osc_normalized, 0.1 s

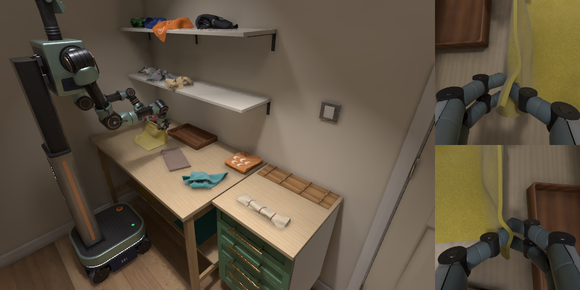R 521 -101 124, 25 47 -85, 96 1 28, 0, tips 0 -5 142, 12 7 145, -12 7 145. L 519 111 124, 25 -47 -85, -96 -1 -28, 0, tips 0 8 143, 12 -10 145, -12 -7 144. Base. Camera -255 -1495 816, 60 65 -48, 72 -69 -3

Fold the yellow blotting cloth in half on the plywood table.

[0.027, -0.004, -0.001, 0.001, -0.022, 0.000, 1.00, 0.000, 0.000, 0.000, 0.000, 0.000, 0.000, 0.000, 0.000, 0.000, 0.028, -0.006, 0.000, 0.002, -0.041, 0.000, 1.00, 0.000, 0.000, 0.000, 0.000, 0.000, 0.000, 0.000, 0.000, 0.000, 0.000, 0.000, 0.000]
